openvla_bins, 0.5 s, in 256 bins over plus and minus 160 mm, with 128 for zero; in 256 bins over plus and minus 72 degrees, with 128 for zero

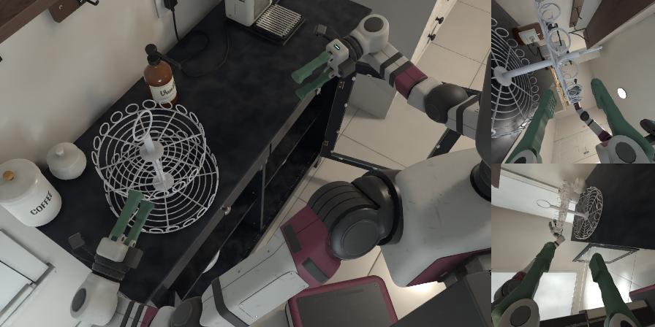R 132 -186 1013, -81 59 -3, 23 37 90, 60. L -215 82 883, 36 -89 29, -8 -34 -93, 60. Camera 1916, -1 -51 -86

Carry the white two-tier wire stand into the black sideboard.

128 128 128 128 128 128 153 133 116 133 128 128 128 153
